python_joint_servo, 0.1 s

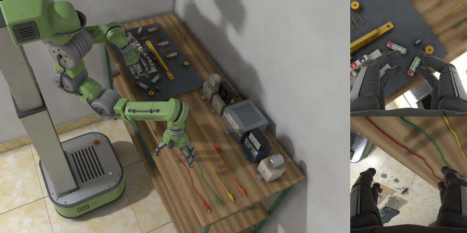R joints 52 -13 63 69 115 149 117, 331 -540 92, 0 -11 -99, 63 -77 9, 126, tips 18 -74 147, 18 74 147, -18 74 147, -18 -74 147. L joints -38 -52 85 75 151 92 -115, 415 -60 94, 42 -30 -86, -58 -81 0, 31, tips 18 23 147, 18 -23 147, -18 -23 146, -18 23 146. Torso joints 738. Base. Camera -49 -1109 1206, 33 52 -78, 88 -47 6
right.servo_j([0.899, -0.225, 1.091, 1.199, 2.010, 2.594, 2.035])
right.gripper.move(0.126)
right.move_thumb(0.018, -0.074, 0.147)
right.move_index(0.018, 0.074, 0.147)
right.move_middle(-0.018, 0.074, 0.147)
right.move_ring(-0.018, -0.074, 0.147)
left.servo_j([-0.671, -0.908, 1.490, 1.301, 2.639, 1.598, -1.999])
left.gripper.move(0.031)
left.move_thumb(0.018, 0.023, 0.147)
left.move_index(0.018, -0.023, 0.147)
left.move_middle(-0.018, -0.023, 0.146)
left.move_ring(-0.018, 0.023, 0.146)
torso.move(0.738)
base.move(0.000, 0.000, 0.000)

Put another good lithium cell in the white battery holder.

left.servo_j([-0.591, -0.855, 1.502, 1.216, 2.843, 1.635, -2.432])
left.move_index(0.018, -0.024, 0.147)
